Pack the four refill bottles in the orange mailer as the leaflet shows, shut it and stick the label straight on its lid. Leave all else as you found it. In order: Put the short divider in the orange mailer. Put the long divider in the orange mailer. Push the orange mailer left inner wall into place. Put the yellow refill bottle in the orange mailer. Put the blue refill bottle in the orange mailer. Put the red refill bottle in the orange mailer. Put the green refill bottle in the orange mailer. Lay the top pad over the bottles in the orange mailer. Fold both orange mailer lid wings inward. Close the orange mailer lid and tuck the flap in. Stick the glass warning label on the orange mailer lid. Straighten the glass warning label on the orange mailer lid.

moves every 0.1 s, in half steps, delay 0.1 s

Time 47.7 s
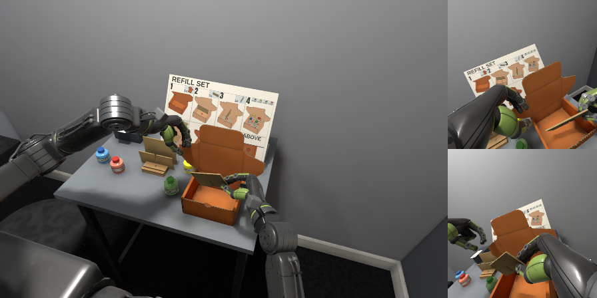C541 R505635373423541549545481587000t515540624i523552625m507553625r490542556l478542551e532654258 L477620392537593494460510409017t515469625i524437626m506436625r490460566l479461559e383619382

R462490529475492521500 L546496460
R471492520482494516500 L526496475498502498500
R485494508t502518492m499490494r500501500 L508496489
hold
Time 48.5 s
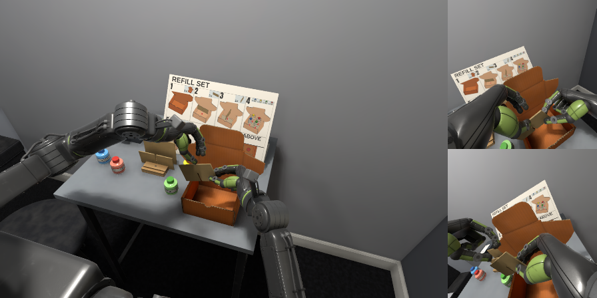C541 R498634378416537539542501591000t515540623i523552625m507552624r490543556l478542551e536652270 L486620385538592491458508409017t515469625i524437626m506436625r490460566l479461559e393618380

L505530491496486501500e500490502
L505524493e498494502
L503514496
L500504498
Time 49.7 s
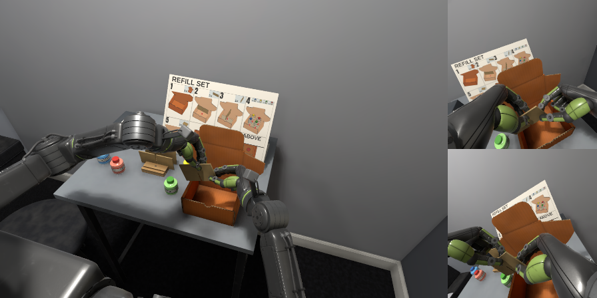C541 R498634378416537539542501591000t515539623i523552625m507552624r490543556l478542551e536652270 L488626383537592491465505406001t515461625i524446626m506445625r490460566l479461559e394617380

Lt500493498i499504498m500501499
Ri498491496 Lt501487495i498507497m500503497r500499498l500500498
Lt502479492i498507496m499505496r500500497
Lt503479492i498507497m499506497l501500497
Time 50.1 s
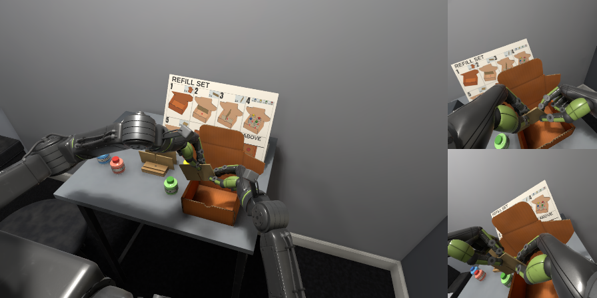C541 R498634378416537539542501591000t515539624i523552625m507552624r490543556l478542551e536652270 L488626383537592491465505406000t515461625i524449626m506446625r490460565l479461559e394617380

Rt502515495i499494498m499493497 Li498508496r500500497l501499497
Rt501505498i500498499m499498499 Lt502482493i498510496r500500497
Rt500499500i500501500m500501500 Lr500500497l500500498
Rt500497500i500503500m500503500 Li497510496r500500497l500500498
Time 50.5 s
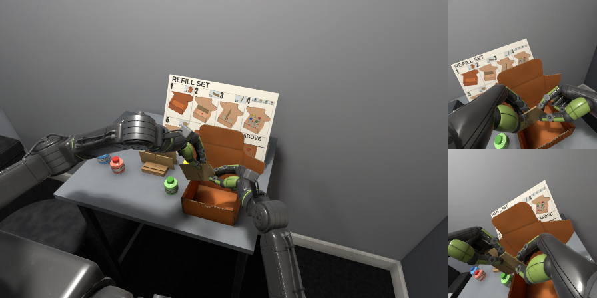C541 R498634378416537539542501591000t515539624i524553625m507553625r490543556l478542551e536652270 L488626383537592491465505406000t515459624i525447626m506446625r490460561l479460555e394617380

Rt500495500i500505500m501505500
Rt500493500i500508500m500509500r500498504l500498503 Lr500499497l500499498
Rm500507500r500499503l500499503
Rt500498500m499504500r500498507l501498506
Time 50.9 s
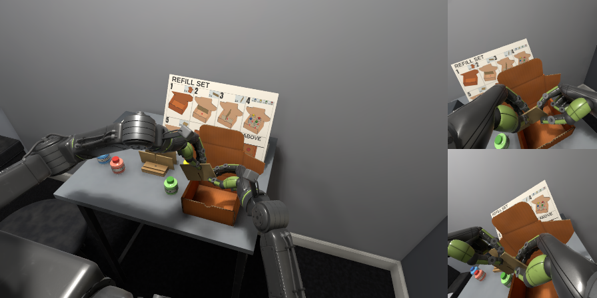C541 R498634378416537539542501591012t515533624i524559625m507560625r490542558l478541552e536652270 L488626383537592491465505406000t515459624i524447626m506446625r491459558l479460553e394617380

Rr500500504l501499503 L494498501r499499498l500499498
Rr500500504l501498504 L475502507
Rt500500501r500500502l501499503 L454506514500504500500
Rr500500502 L431508515504512503500r500498499
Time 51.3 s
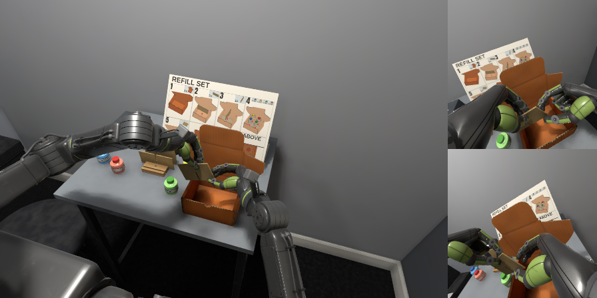C541 R498634378416537539542501591015t515532624i524562625m506562625r490541563l479539557e536652270 L485627384537592491465505406000t515459624i524447626m506446625r490458556l478459551e392618380

Rr500500502l500500502 L420506513507520507500
R492494501499500494500r500499502 L414506509509524509500
R483492504498500488500 L412502508511526512500
R451494518497500477500e502498549 L410504508511526512500e409496502
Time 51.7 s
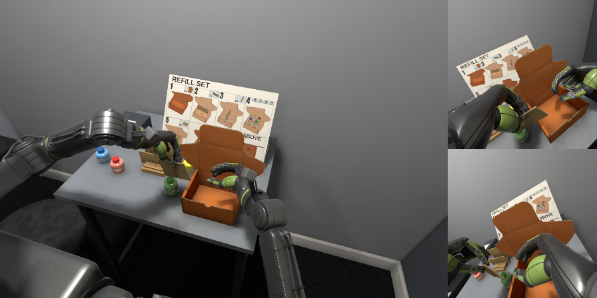C541 R497634379417540539542500591016t515531625i524562625m506562625r490541566l479539559e536652271 L468629387531595491452508413000t515459624i524447626m506446625r490457556l478459551e376621383

R419498534494500469500e491506586 L410504508509528511500
R399498545493500465500e479506614 L408504508509528511500
R396496551495500461500e467502629 L408504508509528511500
R398498553495498461500 L410504506511526510500
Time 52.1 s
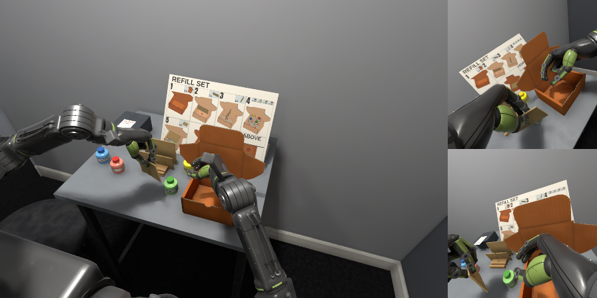C541 R480635387428559536541494591016t515531625i524562625m506562625r490540566l479539560e534652287 L448630389521597493434509425000t515459624i524447626m506446625r490457556l478459551e356620382

R400498553495500461500 L412504506511526510500
R404500556495500461500 L412504506509528511500
R411506559495500461500 L412504506509528511500
R425516565495500463500 L412506506509526511500
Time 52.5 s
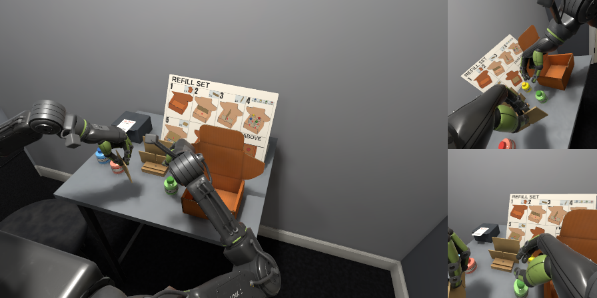C541 R461636399448579533538486592016t515531625i524562625m506562625r490540566l479539560e523649315 L429631391513599497420509441000t515459624i524447626m506446625r490457556l478459551e337620376

R442526569495500463500 L415504505509526511500
R474542571495500465500 L429502503509522509500
R505554571496500471500 L447502503507518507500
R527552556498500482500 L474502501
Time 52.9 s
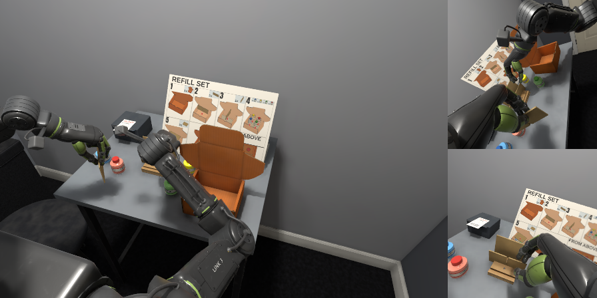C541 R452644414471591529533481592016t515531625i524562625m506562625r490540566l479539560e510642332 L411633393507600503410507456000t515459624i524447626m506446625r490457556l478459551e321618367

R532542535499500490500 L494498499
R524524515
hold
R502498498
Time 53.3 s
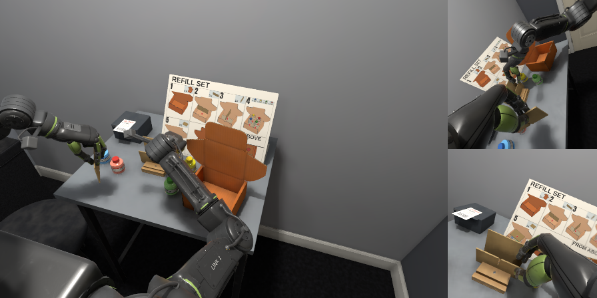C541 R457651421478593528532479593016t515531625i524562625m506562625r490540566l479539560e508642333 L409633393506600503409506458000t515459624i524447626m506446625r490457556l478459551e318618365

hold
hold
Lt503482493i497511495
R504498497 L504498497
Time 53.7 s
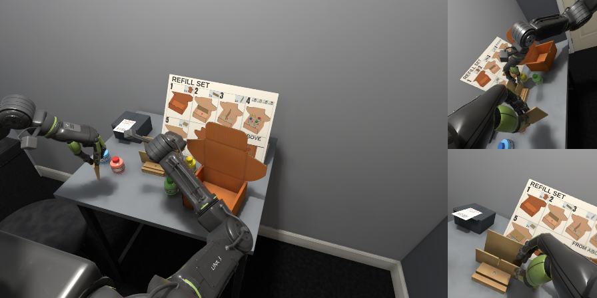C541 R457651422477593529532479592016t515531625i524562625m506562625r490540566l479539560e508642333 L409633394506600503409506458000t515459624i524447626m506446625r490457556l478459551e318618365

L504498497
R503498496
hold
hold
R501512506494498501500
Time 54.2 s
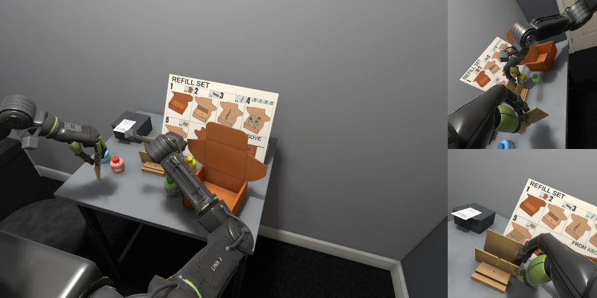C541 R457651421477593529532479592016t515531625i524562625m506562625r490540566l479539560e509642333 L410633393506600503409506458000t515460624i525448625m506446625r490457556l478459551e319618365

R502526512485498504500
R503530510485500504500e491492509 L502498498
R503526504488500502500m500501501
R501526504490500503500t500506500i500495500m500497501
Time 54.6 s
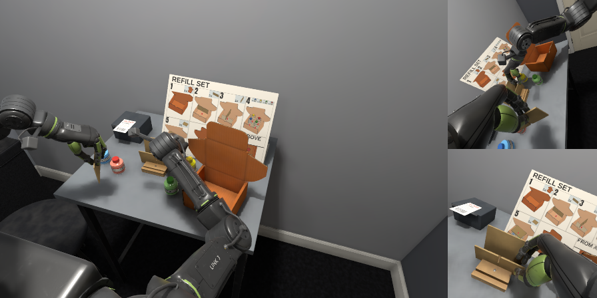C541 R458655422476595522532487594014t515531625i524562625m506559624r490540566l479539560e507641334 L410633393506600503409507458000t515460624i525448625m506446625r490457556l478459551e319618365

Rm500497501
Rt500506500i500495500m500497501
Rt500506500i500495500m501496501
Rt500506500i500495500m501496501
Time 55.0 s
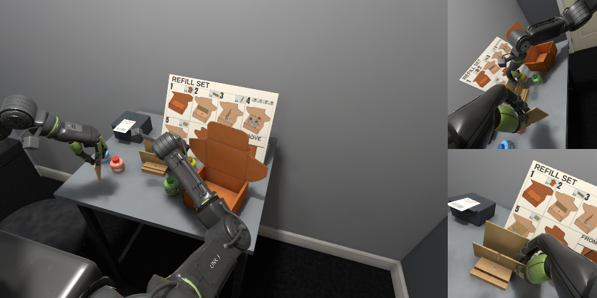C541 R458658423475595519533490594004t515537625i524557625m506555625r490540566l479539560e507641334 L410633394505600503409506458000t515460624i525448625m506446625r490457556l478459551e319618365

Ri500494500m500498500
Rt500506498i499498499m499497498
Rt501513495i499496498m499494496r500500498l500501498
Rt502519492i498494496m499491495r500500497l501500497
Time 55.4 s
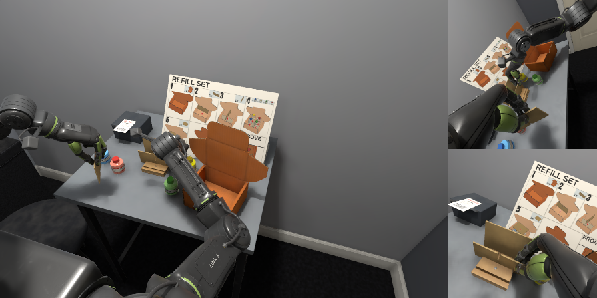C541 R457658423475595518532491594000t515539625i524554626m506554626r490540566l479539559e507641334 L410633393506600503409506458000t515460624i525448625m506446625r490457556l478459551e319618365

Ri498493496
Rt502518493i498491497m499490495r500500497l501501497
Rr500500497l501500497
hold
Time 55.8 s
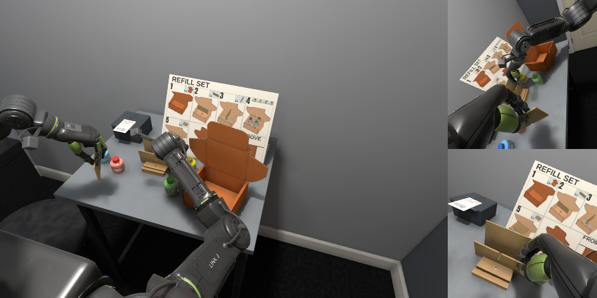C541 R457658423475595518532491594000t515541624i523554625m505554626r490540562l479540556e507641334 L410633393506600503409506458000t515460624i525448625m506446625r490457556l478459551e319618365

Rm500490495r500500497l500500498
Lt504482493m500508496
R498488498
R490470497r500501498l500501498
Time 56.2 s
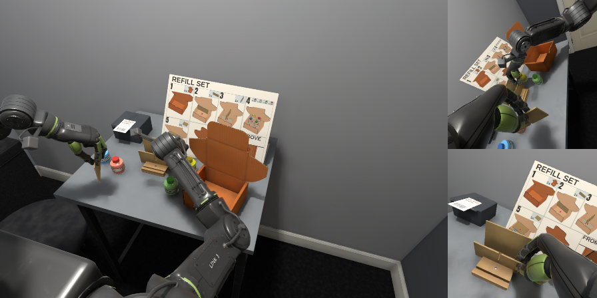C541 R457658423475595518532491594000t515541625i524553626m506554626r491540559l479540553e507641334 L410633393506600503409506458000t515460624i525448625m506446625r490457556l478459551e319618365

R483452492
R481440479
R486434466i498492496r499501498l500501499
R494430453
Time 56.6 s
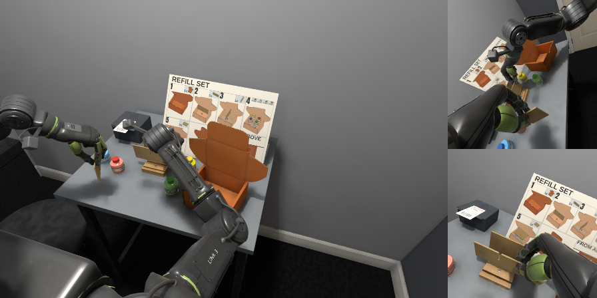C541 R454648421475595518532491594000t515541625i524554626m506553625r491541557l479541552e505638337 L410633393506600503409506458000t515460624i525448625m506446625r490457556l478459551e319618365

R516436442498502500500 L514496498500506500500
R543442431498506500500e544482486 L539494497502516500500
R564450426498508500500r500502499 L563494498502526500500
R570452427498506502500 L581494499502532498500
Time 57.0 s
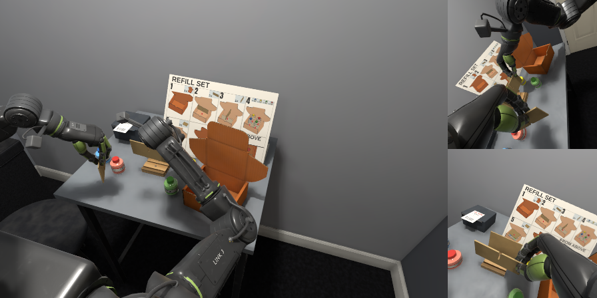C541 R458635408475595519535491593000t515541625i524554625m506553625r490542556l478541551e510634336 L415632393506600503406507466000t515460624i525448625m506446625r490457556l478459551e322618368

R570456427498506502500 L587492499504534499500
R572462427496508499500e564476460 L587490499504536499500
R582472432496508499500e576470446 L587492498504536499500
R593486442498508502500e574484431 L587492498504536499500
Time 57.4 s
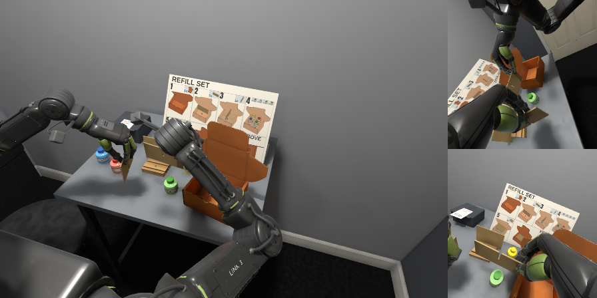C541 R474627393476595519540492591000t515541625i524554625m506553625r490543556l478541551e523631329 L433631394508600503401508491000t515460624i525448625m506446625r490457556l478459551e339620377

R597506454498508502500e563504422 L587492499502536498500
R599524467496508499500e554512416 L587492499502536498500
R598532475496508499500e548512414 L587492499504534499500
R593536480498506500500 L585492499504534499500
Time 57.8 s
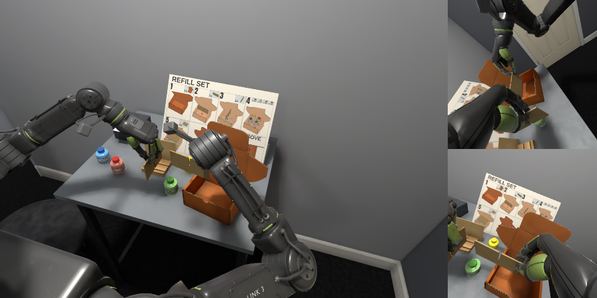C541 R495629384476595519546494589000t515541625i524554625m506553625r490543556l478541551e537631312 L453630394509600503402508518000t515460624i525448625m506446625r490457556l478459551e359619383

R581532483500506500500 L575492500503532496500
R562526486500506500500 L559492500503526496500
R537514493 L536494499502516498500
R512504498
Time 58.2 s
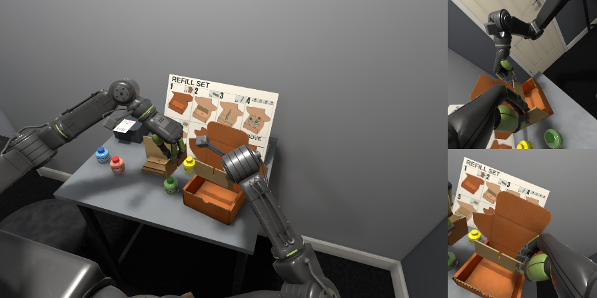C541 R511636381477595519549495587000t515541625i524554625m506553625r490543556l478541551e544632296 L468629394511599503408509539000t515460624i525448625m506446625r490457556l478459551e377616384

L500498500
L496498499
hold
hold
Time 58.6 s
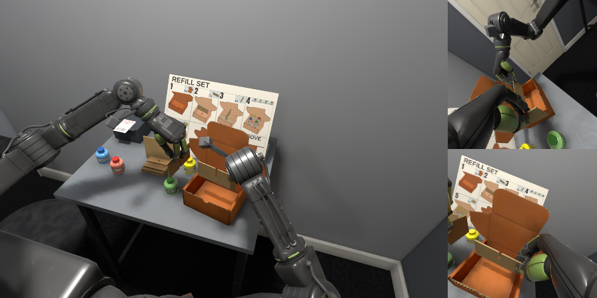C541 R512636381477595519549495587000t515541625i524554625m506553625r490543556l478541551e544632294 L469629394511599503409509540000t515460624i525448625m506446625r490457556l478459551e379615384

hold
R496498499 L496498499
L494498499
hold
hold
